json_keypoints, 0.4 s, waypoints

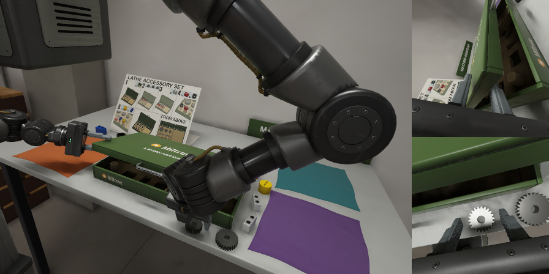R 175 -357 29, 37 -6 -93, -16 -99 0, 68. L 336 13 110, 35 -92 -17, -25 9 -96, 33. Base. Camera -266 -445 491, 89 16 -42, 22 -97 10
{"right": {"points": [130.4, -349.5, 140.3, 181.8, -313.7, 28.9, 167.4, -400.2, 29.0]}, "left": {"points": [294.8, 123.3, 131.0, 329.7, 15.0, 84.6, 343.1, 10.4, 135.5]}, "base": [0.0, 0.0, 0.000]}

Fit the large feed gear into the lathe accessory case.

{"right": {"points": [94.0, -487.4, 181.9, 145.5, -451.7, 70.6, 131.1, -538.2, 70.7]}, "left": {"points": [294.9, 123.1, 131.7, 329.7, 14.8, 85.3, 343.1, 10.1, 136.2]}}
